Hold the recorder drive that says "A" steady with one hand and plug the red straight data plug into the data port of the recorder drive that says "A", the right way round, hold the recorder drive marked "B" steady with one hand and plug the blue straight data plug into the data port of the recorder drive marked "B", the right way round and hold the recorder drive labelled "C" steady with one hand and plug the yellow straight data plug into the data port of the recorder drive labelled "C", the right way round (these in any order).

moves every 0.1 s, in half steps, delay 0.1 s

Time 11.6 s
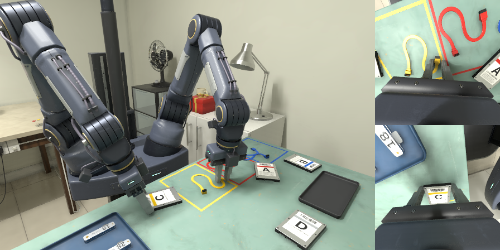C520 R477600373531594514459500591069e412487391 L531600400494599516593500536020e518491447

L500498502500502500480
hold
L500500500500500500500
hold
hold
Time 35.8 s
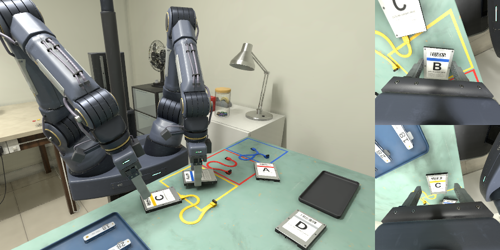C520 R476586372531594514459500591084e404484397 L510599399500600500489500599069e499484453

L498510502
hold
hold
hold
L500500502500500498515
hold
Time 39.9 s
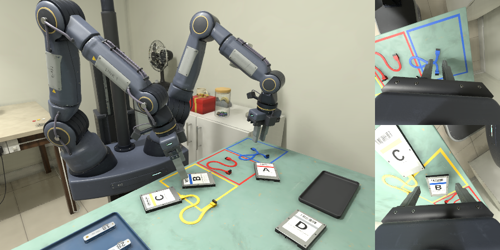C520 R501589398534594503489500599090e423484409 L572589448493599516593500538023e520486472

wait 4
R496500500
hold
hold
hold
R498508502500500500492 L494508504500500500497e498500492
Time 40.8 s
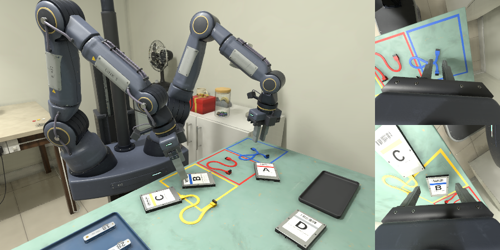C520 R501589398534594503489500599090e423484409 L572589448493598516593500537023e520486472

R500518502 L492520510e500502488
R500526502 L490530510
R500530502 L492534510
R500528502500500498500 L494530508
R498524500 L496526506
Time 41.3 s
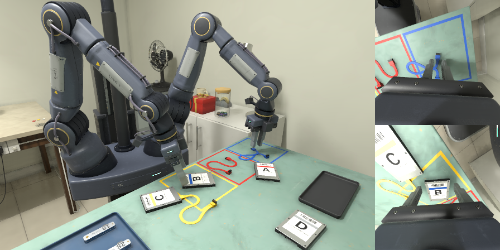C520 R502596399533594504489500599082e427485408 L570596451493598516593501537020e521487469

R496518500 L496520504
R498514500 L496514504
R498508502 L496506502
hold
hold
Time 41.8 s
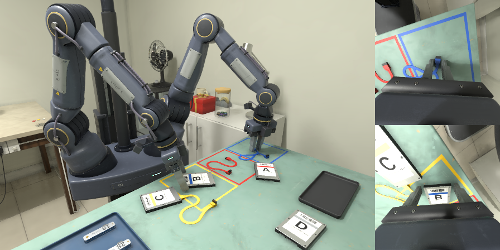C520 R502600399534594504489500599082e430487407 L570600451493598516593501537020e523488466

R498498500500500500460 L498498500500500498480
R498498500500500500460
R498498500500500500460
hold
R498498500500500500460
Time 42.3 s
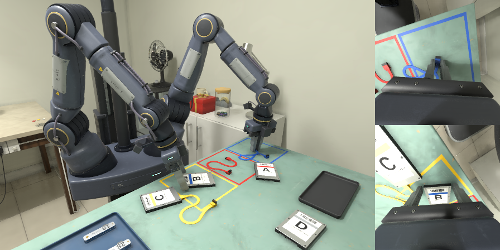C520 R502600399534594504489500599071e430487407 L570600451494598516593500537013e523488466

R498498500500500500490
R498498500500500500490 L498496500
R498498500500500500490 L498488500
L498480502
L498476502
L498476500
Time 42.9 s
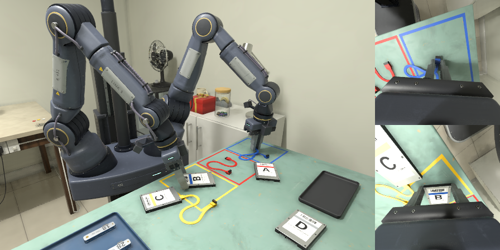C520 R502600398533594504489500599069e430487407 L570598451494599516593500537013e522487468

hold
L498494500
R498500502
hold
L494498500500498500500
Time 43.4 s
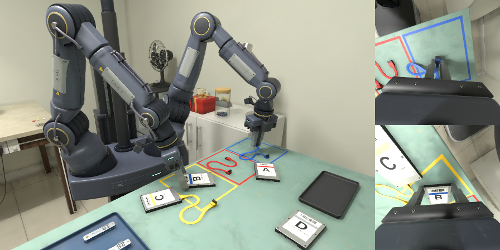C520 R502600399534594504489500599069e430487407 L570595451494598516593500537013e521487470

R496498500500500500500 L484496492500484500500
L474494482500470500500
L466492477500464500500
L464492475500462500500
L460494473500462500500
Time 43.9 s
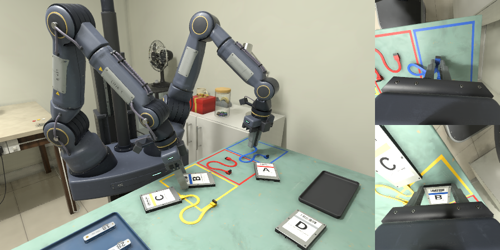C520 R502600399534594504489500599069e430487407 L566595448491598515584500554013e519486470

L458494473500464500500
L456494471498462500500
L455494469498462502500
L451496465500462502500
L451496465500462500500
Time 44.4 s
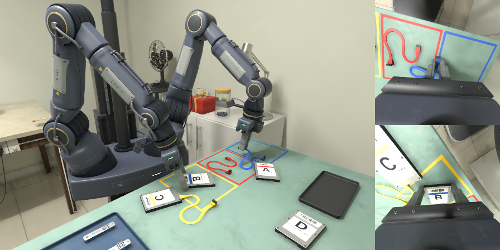C520 R502600399534594504489500599069e430487407 L555593440486598510559500580013e516485472

L453496463500462500500
L453496461500462500500e484494492
L455498459500464500500e484496486
L455500455498462500500e486496484
L461500449498462500500
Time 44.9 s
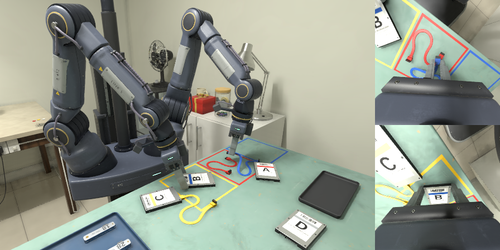C520 R502600399534594504489500599069e430487407 L542593429483598505527500596013e512484470

L465502439500464500500
L471506424500468500500
L477510414498472500500
L485510420498480500500
L489508432498490500500
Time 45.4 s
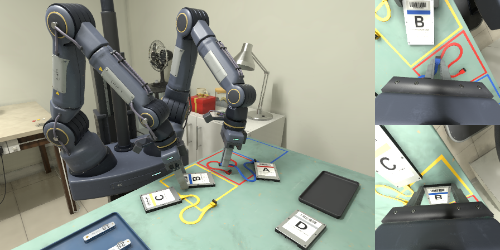C520 R502600398534594504489500599069e430486407 L534595410483598500495500600013e508484457

L493506450498496500500
L495504466
L498502482
L498500494
L498498498
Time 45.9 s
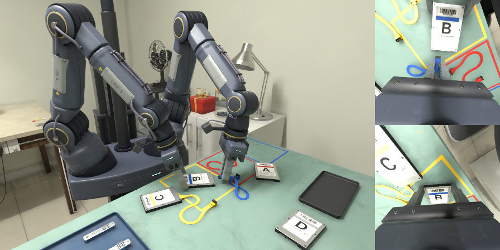C520 R502600398534594504489500599069e430486407 L532597398483598498490500600013e507487447

hold
hold
hold
L496506500
L492512500500498500500
L490516500
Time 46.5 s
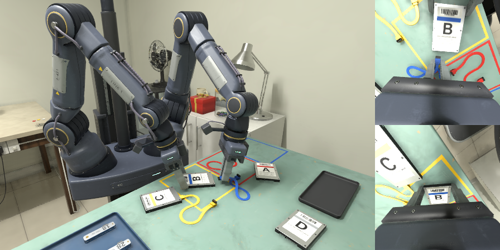C520 R502600399534594504489500599069e430486407 L532598397483598498490500600013e507488446

L490514500
L490508500
L490504500
hold
hold
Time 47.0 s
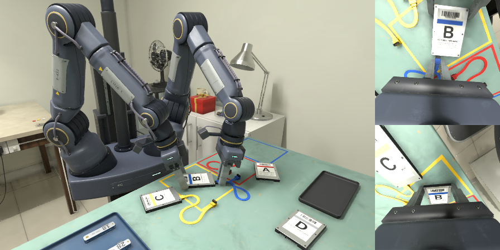C520 R502600399534594504489500599069e430486407 L530600397483598498489500599013e507488444

hold
L494498500
L492498500
L490500500
hold
R502500502 L492500502
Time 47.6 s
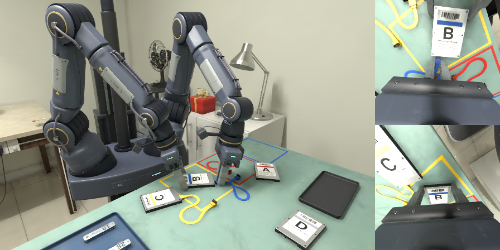C520 R501600398534594503490500599069e430486407 L529600397483599498489500599013e506488444

L490500502498502500500
R506500502 L488500500496502500500
L486500500496500502500
R508500502 L484500500500500504500
R510500502 L484500500506500506500
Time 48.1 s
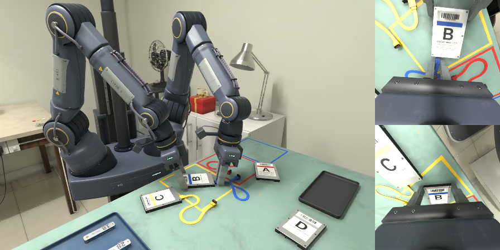C520 R501600398533594503490500599069e430486407 L529600397484599496490503599013e506488446

L482500500508500506500
L484500500506500504500
R512500502 L482500500502502504500
L480500500496502506500
R512500504 L480500500494500506500
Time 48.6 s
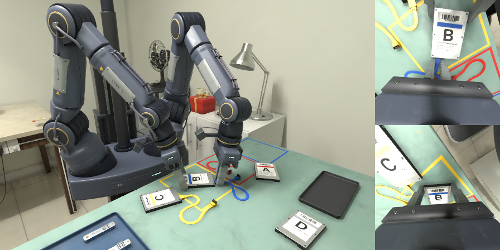C520 R501600399532595503490500600069e431486407 L528600397484599500489498599013e505488443

R514500504 L480500500
L478500500
hold
L478500500502502506500
hold
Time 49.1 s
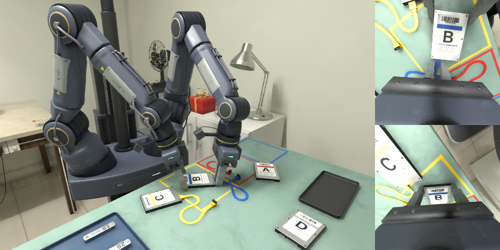C520 R502600399532595503490500600069e431486408 L527600397484599497489501599013e505488445

R510500502 L484500502
R504498502 L490500502500500504500
R500498502 L494500502500500502500
R498498500 L498498502
R498498500 L500500502500500500500
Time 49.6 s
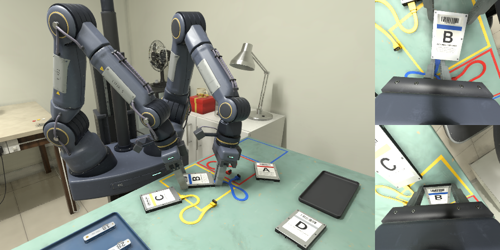C520 R501600399532595503490500599069e431486407 L527600397483599498490500599013e505488445

L500500502
L498500502
R500498502
L496500502
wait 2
R502498500500500498515 L496500500500500502510
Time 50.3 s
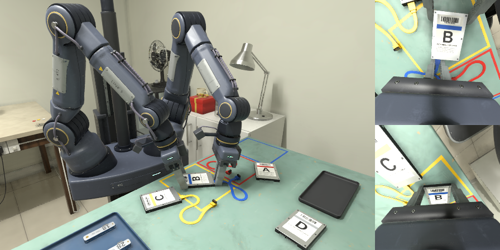C520 R501600399533594504489500599069e430486407 L527600397483599498490500599013e505488445

hold
hold
hold
hold
hold
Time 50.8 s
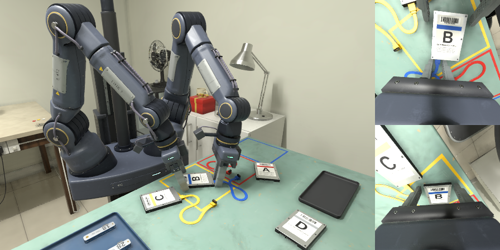C520 R502600398533594504489500599084e431486407 L527601397483598498490500599023e505488445

hold
R496490502 L500488502
R496478502 L502474502
R496464502 L502458502
R494452500 L502444502
R492450500e464488517 L502442502
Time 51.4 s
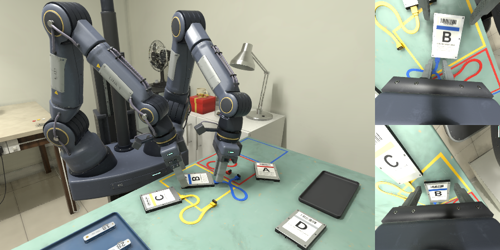C520 R501595399534594504489500599084e427485408 L527596397482598498490500599023e505486448

R492456500 L500450500
R494470500 L500466500
hold
hold
hold
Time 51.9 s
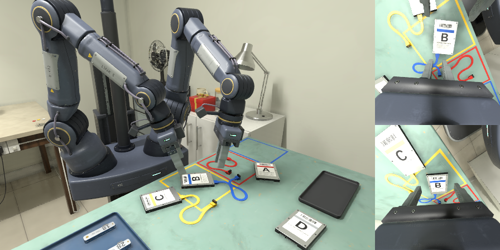C520 R500586398534594504489500599084e420483410 L528585397483598498489500599023e504484454

R498498502 L498498502
L498498502498514498500
L498498502490554498500
L498498500484590498540e518500510
L500498500482604498540
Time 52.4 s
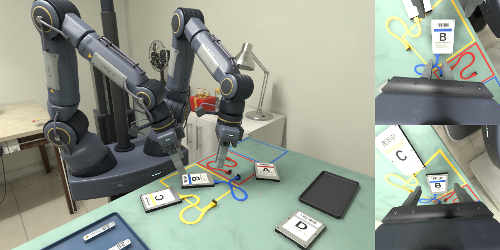C520 R500586398534594504489500599084e420483410 L528585397483599498508503600023e506484456

L498500500482608498540
L498500502480608498540
R500496502502504502500 L502494504482594498540
R508484508506516510500 L514484512484562496540
R514474514510526516460 L528476520486532494540
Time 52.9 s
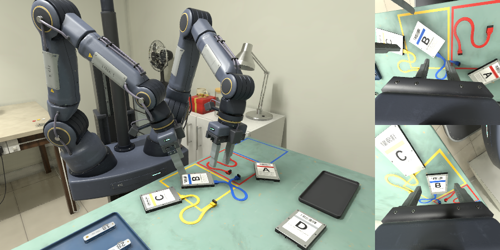C520 R500586398533594504491499600084e420483410 L528585397482598498586516549048e512485459

R522472518510530518460 L545472531484522494528
R526472520510530520460 L559474541484522494500
R530472522510530520500 L573480549484522492500
R532472523510532520460 L581486553484524492500
R532476523508532520463 L583492555484524492500
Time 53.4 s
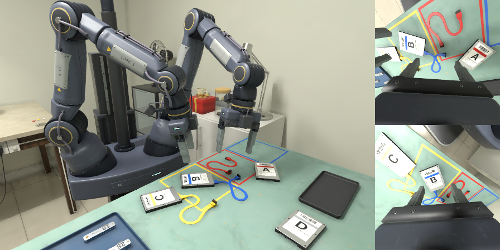C520 R507579403518598507519490598060e429484416 L542578406486598487596516522090e515484474

R532482523506530520500 L583500555484524490500
R528486524504530520500 L581512553484524488500
R524492520504532520500 L573524545484526486500
R520500516502530520500 L557534531484526486500
R514506516502530520500 L540538519486522488500
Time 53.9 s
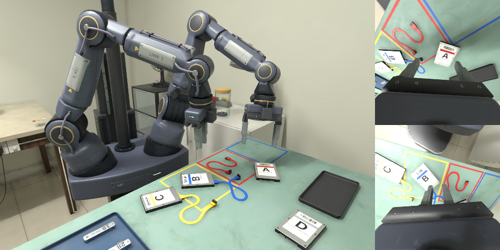C520 R516574409501600509549491587023e443490422 L565581420490596474600509497090e519485479

R506512514502528520500 L522536508488516490500
R500514508500524516500 L506528500492512492500
R498510502500514508500 L500514498
L498504498498502498500
R498500500500502500500
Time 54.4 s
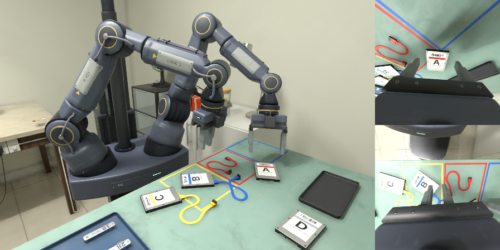C520 R518577412487599512568500573023e453496424 L571589422493594467598501482090e522487476

hold
hold
L496508500500500498492
L496520498
L494526496
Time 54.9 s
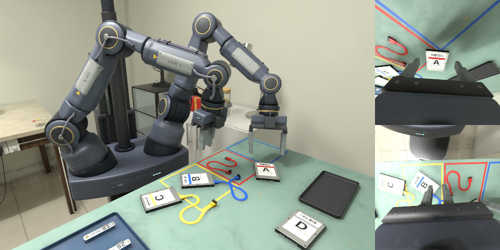C520 R518577412487598512569500573023e453496424 L571590422494594466598500482090e523487476

L496528496e512506474
L496528498
L496522500500500500500
L496518502
L498512500
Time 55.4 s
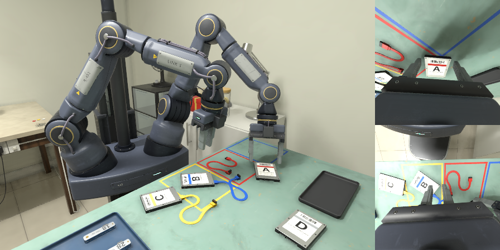C520 R518577412487598512569500573023e453496424 L570598421494594466598500482082e526488471

L498506500
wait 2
L498498500500500500460
L498498500500500500460
L498498500500500500460
hold
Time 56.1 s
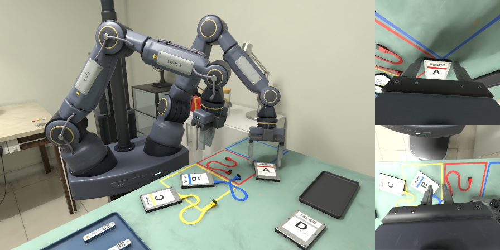C520 R518577412487598512569500573023e453496424 L571600421494594466598500482082e527489469

L498498502500500500460
L496498502500500500490
R498500502 L496498502500502500490
R508502510 L496498510500502500490
R520504518e522518514 L496498522500504500500
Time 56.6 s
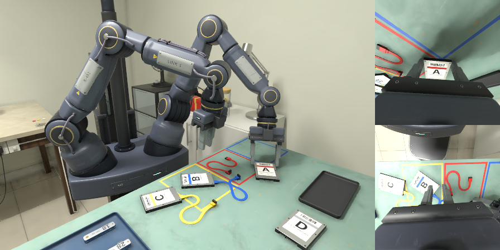C520 R518577412487598512569500573023e453496424 L570600421493594466598500482069e527489470

R534508525 L495498534500504500500
R545510531 L493498542500506500500
R551514537 L493498550500508500500
R555518541 L493498554500508500500
R559520543 L491498558500510500500
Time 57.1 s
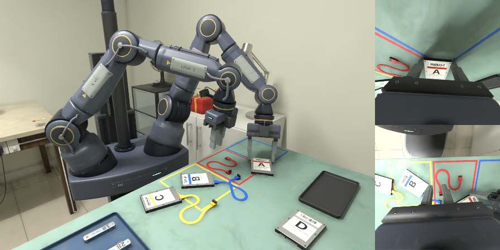C520 R529580419487598512569500573023e461504428 L570600431492594467597500477069e526488475

R557522541 L491498556500510500500
R549522535 L493498548500508500500
R540524529 L493498540500506500500
R524522518 L494498530500504500500
R512518510 L494498522
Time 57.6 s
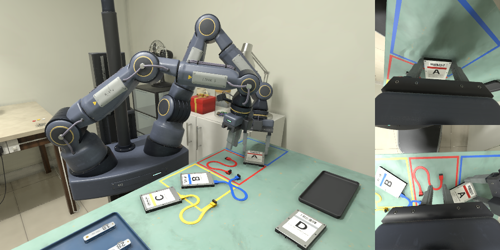C520 R544586429487598512569500573023e474519430 L568600445489594467595500469069e523487481

R504510506 L496498512500502500500
R500502502 L498498506
R498500500
hold
hold
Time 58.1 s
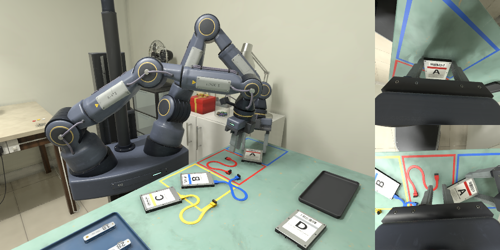C520 R546589430487598512569500573023e475521430 L568600448488594467595500468069e523487482

hold
R492508504500500500497
R486520508500500500497
R486528510
R488530508
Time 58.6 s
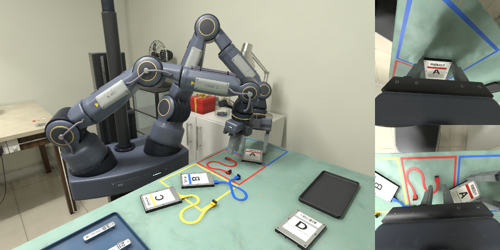C520 R544592431487598512569500573023e475521431 L568600448488594467595500468069e523487482

R490530506
R492526504
R494520502
R496514502
hold
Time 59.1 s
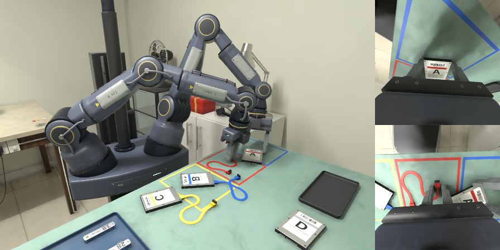C520 R543600432487598512569500573020e475521432 L568600448488594467595500468069e523487482

hold
R498498502500500500480
hold
hold
hold
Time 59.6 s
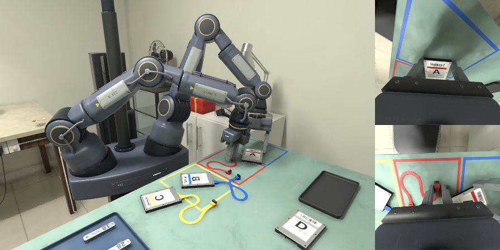C520 R543600433487598512569500573020e475521432 L568600448489594467595500468069e523487482

hold
hold
R498496500
R498488500
R496480500
R496476500
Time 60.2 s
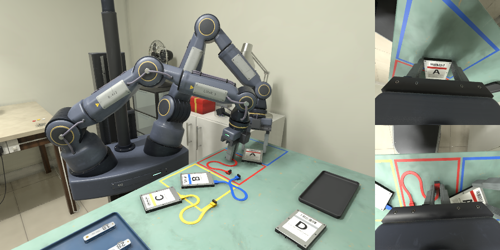C520 R543599433487598512569500573013e475521432 L568600448489594467595500468069e523487482

R498478500
R498486500
hold
hold
hold
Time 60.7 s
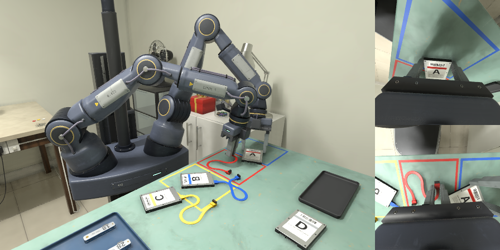C520 R543595433487598512569500573013e474520432 L568600448489594467595500468069e523487482

R502498496500514500500
R506498490500528500500
R506498486500534500500
R508496484500534498500
R508496482500534498500e502502500
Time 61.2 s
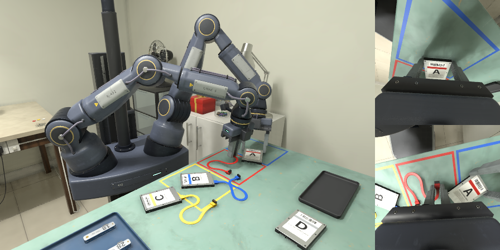C520 R544595430489598514582500558013e474520431 L568600448489594467595500468069e523487482

R510498482500536500500
R510498482500536500500
R512498480500536500500
R512498480500534500500
R510500480498534500500
